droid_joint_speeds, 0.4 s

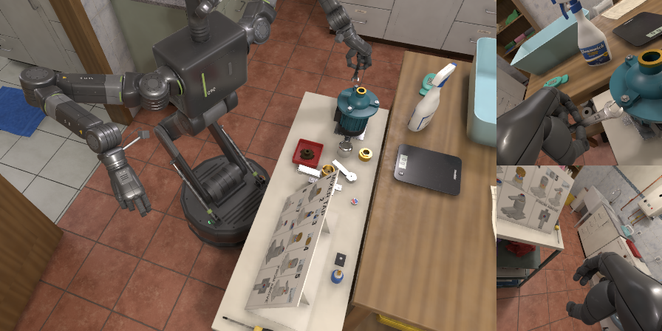R joints 73 131 -65 139 82 -48 28, 261 -471 1046, 11 -11 -99, 98 -16 12, 35, tips 15 22 125, 24 72 126, 6 72 125, -10 40 66, -21 39 60. L joints 27 128 -55 126 59 -22 78, 314 514 971, 11 -9 -99, -86 -51 -5, 2, tips 18 -34 107, 19 -56 109, 7 -45 63, -10 -43 56, -22 -42 51. Torso joints 283. Base. Camera 876 -569 1976, -44 37 -82, 69 72 -4

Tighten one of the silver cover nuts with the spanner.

[0.00, 0.00, 0.00, 0.00, 0.00, 0.00, 0.00, 0.63, 0.000, 0.000, 0.000, 0.000, 0.000, 0.000, 0.000, 0.000, 0.000, 0.000, 0.000, 0.000, 0.000, 0.000, 0.000, -0.11, -0.09, 0.08, -0.06, 0.20, -0.06, 0.06, 1.00, 0.000, 0.000, 0.000, 0.000, 0.000, 0.000, 0.000, 0.000, 0.000, 0.000, 0.000, 0.000, 0.000, 0.000, 0.000, 0.000, 0.000, 0.000, 0.000]
